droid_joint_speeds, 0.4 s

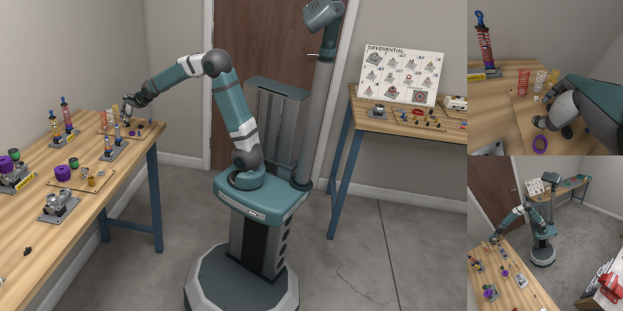R joints 85 19 106 11 38, 140 -601 47, 38 -18 -91, -42 -91 0, 20, tips 15 22 124, 16 71 125, 6 43 74. Torso joints 477. Base. Camera 968 582 790, -68 -49 -54, -61 79 6

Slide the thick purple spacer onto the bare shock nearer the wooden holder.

[0.01, -0.31, 0.42, -0.11, 0.01, 0.79, 0.000, 0.000, 0.000, 0.000, 0.000, 0.000, 0.000, 0.000, 0.000, 0.000, 0.000, 0.000, 0.000]
